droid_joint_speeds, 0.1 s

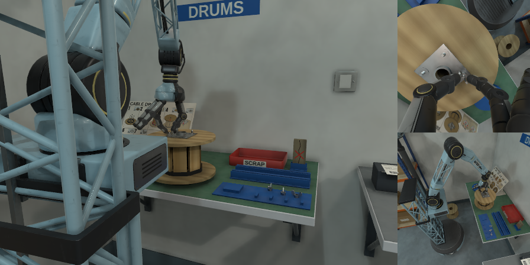R joints 5 28 14 112 -6 42 -119, 646 83 1026, -4 4 -100, -66 75 6, 12, tips 0 -19 176, 30 124 157, 0 17 178, -30 125 157. Torso joints 565. Base. Camera -392 -371 1231, 93 30 -20, 30 -95 -1

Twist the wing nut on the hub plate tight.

[0.00, -0.01, -0.02, 0.01, 0.06, -0.04, 0.13, 0.92, 0.000, 0.000, 0.000, 0.000, 0.000, 0.000, 0.000, 0.000, 0.000, 0.000, 0.000, 0.000, 0.000, 0.000, 0.000, 0.00]
